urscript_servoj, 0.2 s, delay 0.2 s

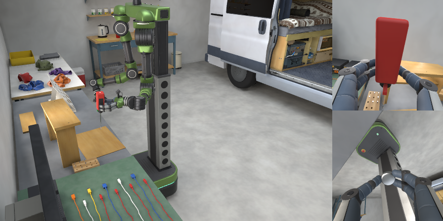R joints 25 -16 96 40 -100 117, 247 -216 74, -51 25 -82, -60 -79 13, 20, tips 0 -20 145, 12 18 145, -12 17 145. L joints 57 -11 112 93 -99 15, 465 411 387, 100 -4 -2, -4 -100 7, 35, tips 0 25 144, 12 -27 146, -12 -27 146. Torso joints 750. Base. Camera 813 1875 1045, -43 -79 -43, -88 48 -1
servoj([0.4435, -0.2731, 1.6690, 0.6982, -1.7480, 2.0356]) # right
rq_move(214) # right
set_thumb([0.000, -0.020, 0.145]) # right
set_index([0.012, 0.018, 0.145]) # right
set_middle([-0.012, 0.017, 0.145]) # right
servoj([1.0007, -0.1863, 1.9605, 1.6259, -1.7275, 0.2675]) # left
rq_move(185) # left
set_thumb([0.000, 0.025, 0.144]) # left
set_index([0.012, -0.027, 0.146]) # left
set_middle([-0.012, -0.027, 0.146]) # left
set_torso([0.750])
set_base([0.000, 0.000, 0.0000])

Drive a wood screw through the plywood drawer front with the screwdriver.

servoj([0.4343, -0.2782, 1.6772, 0.6991, -1.7430, 2.0448]) # right
rq_move(244) # right
set_thumb([0.000, 0.020, 0.121]) # right
set_index([0.012, -0.016, 0.126]) # right
set_middle([-0.012, -0.017, 0.125]) # right
servoj([1.0088, -0.1806, 1.9524, 1.6293, -1.7339, 0.2680]) # left
rq_move(215) # left
set_thumb([0.000, -0.015, 0.123]) # left
set_index([0.012, 0.012, 0.127]) # left
set_middle([-0.012, 0.012, 0.127]) # left
set_base([0.048, -0.092, 0.0010])
